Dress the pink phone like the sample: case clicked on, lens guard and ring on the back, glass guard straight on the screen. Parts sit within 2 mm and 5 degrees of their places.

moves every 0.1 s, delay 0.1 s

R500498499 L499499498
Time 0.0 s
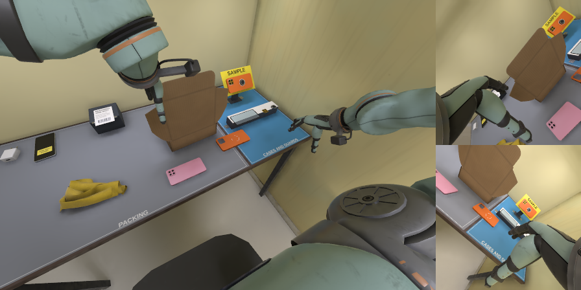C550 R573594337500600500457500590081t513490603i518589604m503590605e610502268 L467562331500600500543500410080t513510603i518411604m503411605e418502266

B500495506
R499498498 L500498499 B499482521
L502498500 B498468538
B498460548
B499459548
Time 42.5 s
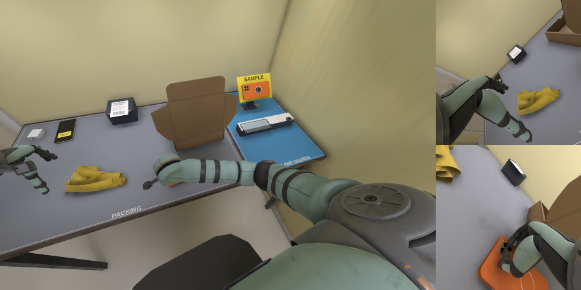C550 R461643332500600501468499595003t514527588i516548589m505536557e544607311 L401591301500600500543500410080t513510603i518411604m503410605e370547217

Ri500500501m500500498
R502499499t500499501i499502501m500500501
R502493499t500496502i499507502m500500504
R501481499t499493502i498509502m500500505
R503471500m500500505
R513467503i499504501e506495506
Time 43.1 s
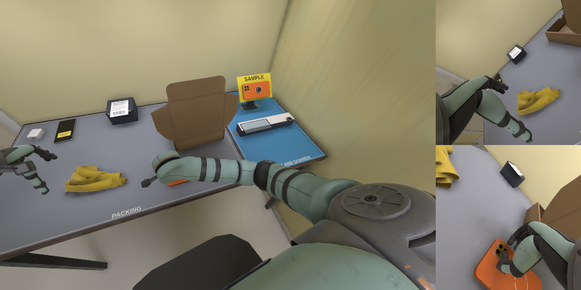C550 R462636331500600500468500595012t514522590i514556591m505536560e543607311 L401590301500600500543500410080t513510603i518411604m503410605e371546217

R525468507
R538479511i500501500
R548492515
R551497516e550493504
R551497515e551489503
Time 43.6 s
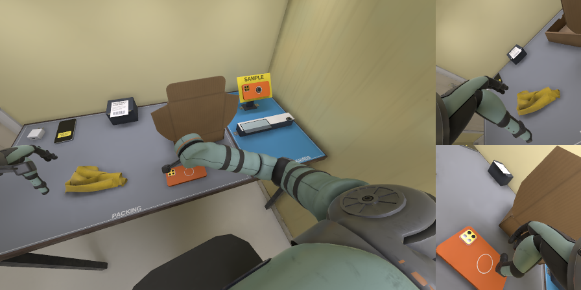C550 R480627337500600500468500595014t514521591i514558592m505536562e557606313 L401591301500600500543500410080t513510603i518411604m503410605e371547217

R551497515e551487499
R550498515e550484495
R550498515e549481492
R550497515
R550497516
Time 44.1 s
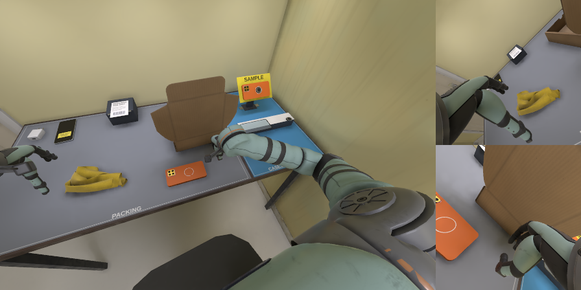C550 R510626347500600500467500595014t514521591i514558592m505536562e591595310 L401591301500600500543500410080t513510603i518411604m503410605e370547217

R550497516
R549497518
R548497520t500499500i500501500
R547497522
R545497525500501500500t500497500i500503500
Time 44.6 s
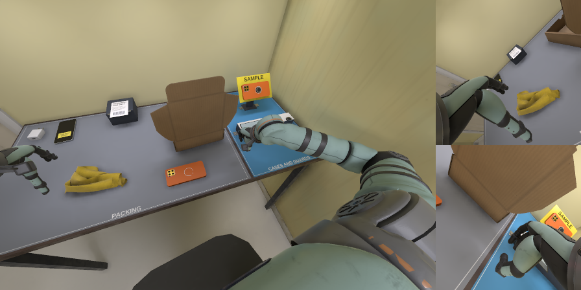C550 R535625357500600500467500595014t514520591i514559592m505536562e608582303 L401591301500600500543500410080t513510603i518411604m503410605e370547217

R543497528
R541497531t500497500
R541497532i499502500
R541497532t500497500i499502500
R540497532i500503500
